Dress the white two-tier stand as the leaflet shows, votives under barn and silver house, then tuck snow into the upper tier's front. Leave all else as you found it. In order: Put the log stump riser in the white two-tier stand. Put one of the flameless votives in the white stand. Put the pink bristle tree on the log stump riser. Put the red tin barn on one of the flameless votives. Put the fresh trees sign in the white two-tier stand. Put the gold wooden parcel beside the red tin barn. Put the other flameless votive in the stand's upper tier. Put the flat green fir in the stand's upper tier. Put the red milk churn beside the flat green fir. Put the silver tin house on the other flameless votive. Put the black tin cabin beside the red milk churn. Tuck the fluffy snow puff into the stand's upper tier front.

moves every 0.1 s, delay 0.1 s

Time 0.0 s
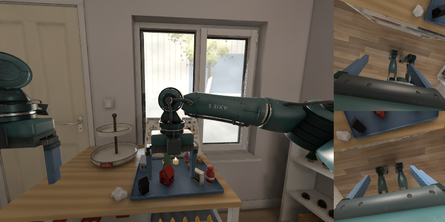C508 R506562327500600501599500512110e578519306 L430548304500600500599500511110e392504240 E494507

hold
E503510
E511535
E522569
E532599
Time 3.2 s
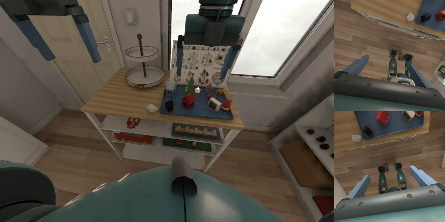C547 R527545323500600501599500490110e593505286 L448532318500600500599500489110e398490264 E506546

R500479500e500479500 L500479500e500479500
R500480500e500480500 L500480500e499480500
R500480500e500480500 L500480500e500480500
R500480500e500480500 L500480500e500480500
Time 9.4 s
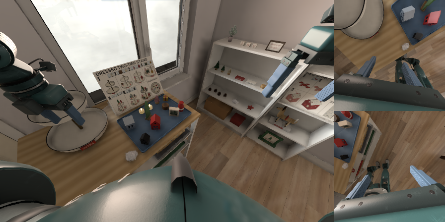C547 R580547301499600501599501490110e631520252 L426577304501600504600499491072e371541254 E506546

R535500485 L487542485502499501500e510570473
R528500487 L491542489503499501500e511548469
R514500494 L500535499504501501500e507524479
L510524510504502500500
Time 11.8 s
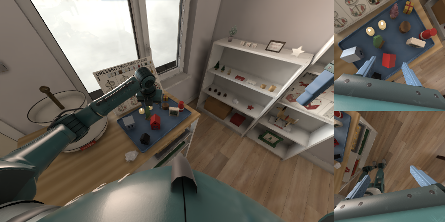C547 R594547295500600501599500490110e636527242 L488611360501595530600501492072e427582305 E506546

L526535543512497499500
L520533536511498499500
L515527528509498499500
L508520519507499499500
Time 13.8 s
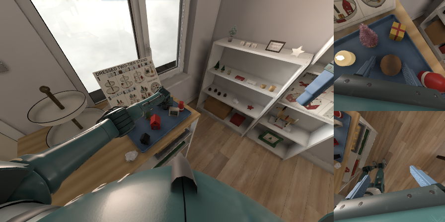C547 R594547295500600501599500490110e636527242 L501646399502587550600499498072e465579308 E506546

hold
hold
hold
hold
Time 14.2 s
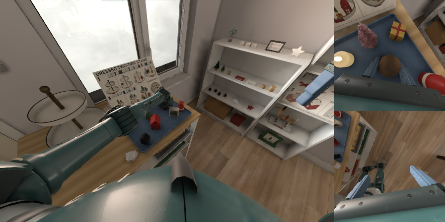C547 R594547295500600501599500490110e636527242 L502647399502587550600499498051e467578308 E506546

hold
hold
L500493500500500501500
L500485500
L500479500
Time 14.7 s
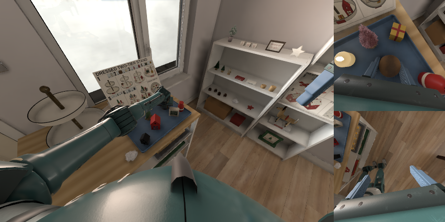C547 R594547295500600501599500490110e636527242 L501645399501587550600500498050e466578308 E506546

L499477497500501500500
L497476489500506500500
L494476480500510500500
L491475471500513500500
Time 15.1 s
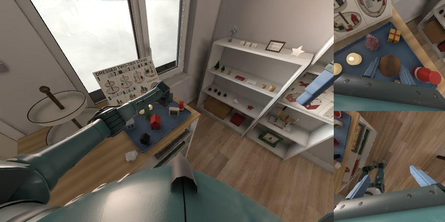C547 R594547295500600501599500490110e636527242 L500635396503587550600501492050e456581308 E506546

L489473464500517500500
L488471458499520500500e445505489
L486469453499522500500e445499487
L483469449499523500500e446496484
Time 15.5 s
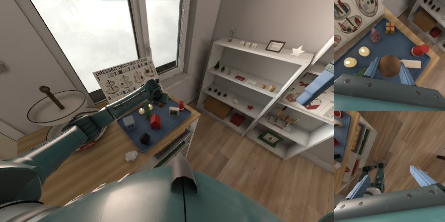C547 R594547295500600501599500490110e636527242 L496622380516586548594501467050e433585305 E506546

L477472447499522500500
L472478446499521500500
L466485448499518500500
L461492450499515500500
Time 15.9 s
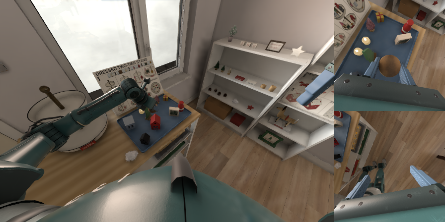C547 R594547295500600501599500490110e636527242 L485612357530587540579501439050e410583296 E506546

L457498452500512500500
L454503455500509499500
L452508458499507499500
L450511461499505500500
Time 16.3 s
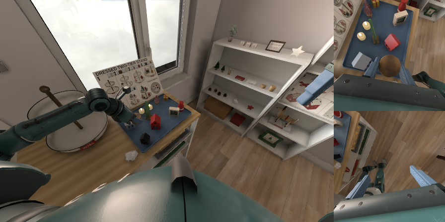C547 R594547295500600501599500490110e636527242 L466612337536587535569501428050e387576277 E506546

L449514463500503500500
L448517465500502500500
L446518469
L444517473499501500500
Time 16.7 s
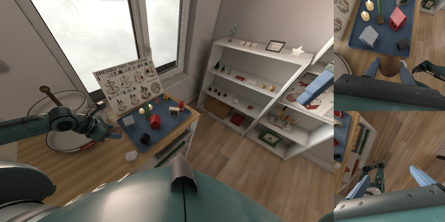C547 R594547295500600501599500490110e636527242 L444619321537587533566500425050e372551256 E506546

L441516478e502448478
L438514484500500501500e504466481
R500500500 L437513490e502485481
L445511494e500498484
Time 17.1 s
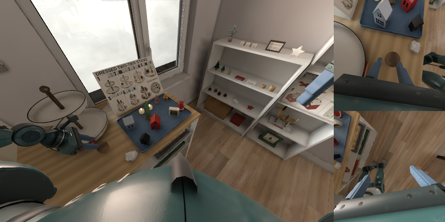C547 R594547295500600501599500490110e636527242 L418625313537587532566500425041e372528246 E506546

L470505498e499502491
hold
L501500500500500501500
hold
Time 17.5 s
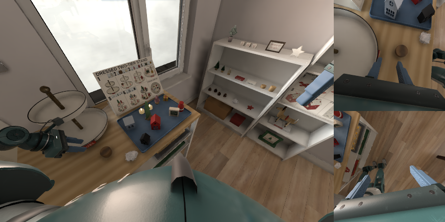C547 R594547295500600501599500490110e636527242 L407628312538587532565500424041e372528241 E506546

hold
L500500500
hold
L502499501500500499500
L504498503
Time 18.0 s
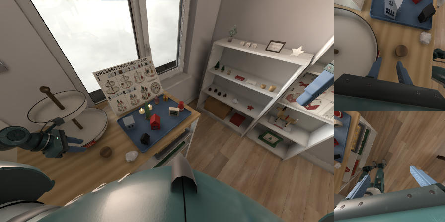C547 R594547295500600501599500490110e636527242 L407627312537587533565500424041e372528241 E506546

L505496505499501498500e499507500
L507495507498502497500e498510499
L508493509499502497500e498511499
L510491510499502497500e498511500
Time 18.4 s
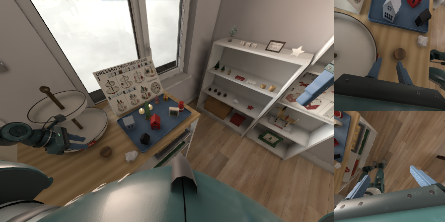C547 R594547295500600501599500490110e636527242 L410625314541586531564497423041e371530241 E506546

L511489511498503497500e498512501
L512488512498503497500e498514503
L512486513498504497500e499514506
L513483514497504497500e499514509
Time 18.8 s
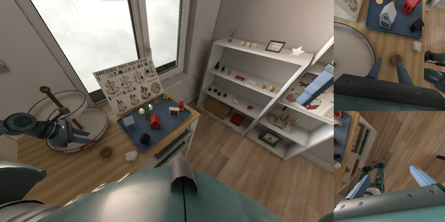C547 R594548295500600501599500490110e636527241 L415621319546585527560492421041e371536241 E506546

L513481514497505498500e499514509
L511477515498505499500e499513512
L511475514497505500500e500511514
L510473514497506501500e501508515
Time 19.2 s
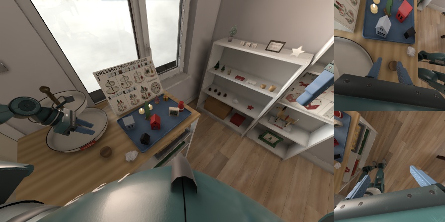C547 R594547295500600501599500490110e636527242 L420611325550585519554487417041e370541245 E506546

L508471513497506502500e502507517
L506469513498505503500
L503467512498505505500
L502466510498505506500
